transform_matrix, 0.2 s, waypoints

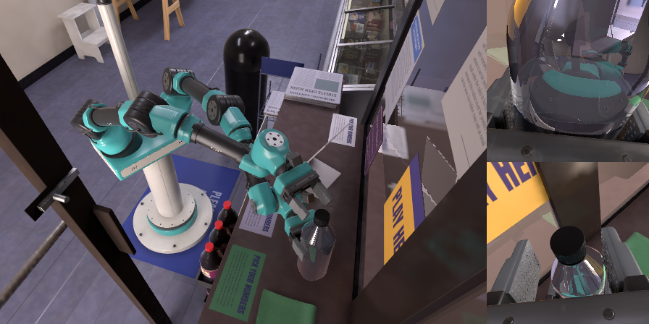R 956 1 1206, 96 -15 -22, -16 -99 -4, 61. L 1002 -3 1059, 92 -37 9, -37 -93 -6, 79. Camera 1132 -396 1801, -49 46 -74, 67 74 1
right matrix: 0.208 -0.163 0.964 0.956 -0.074 -0.986 -0.151 0.001 0.975 -0.040 -0.217 1.206; gripper: 0.061
left matrix: -0.103 -0.369 0.924 1.002 -0.023 -0.928 -0.373 -0.003 0.994 -0.060 0.087 1.059; gripper: 0.079

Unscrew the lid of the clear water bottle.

right matrix: 0.196 -0.163 0.967 0.982 -0.075 -0.986 -0.151 -0.002 0.978 -0.043 -0.205 1.203; gripper: 0.021
left matrix: -0.105 -0.370 0.923 1.001 -0.026 -0.927 -0.374 -0.003 0.994 -0.063 0.088 1.060; gripper: 0.070
